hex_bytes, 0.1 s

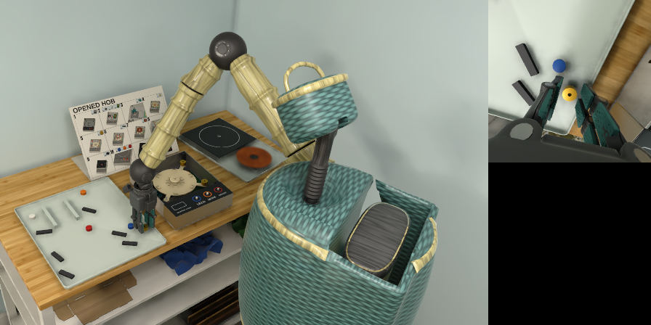R -239 1197 1301, 0 100 0, 72 0 70, 34. Base. Camera 1233, 6 57 82, 100 -10 0

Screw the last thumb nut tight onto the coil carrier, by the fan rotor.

7F9801804800800800D80800800800
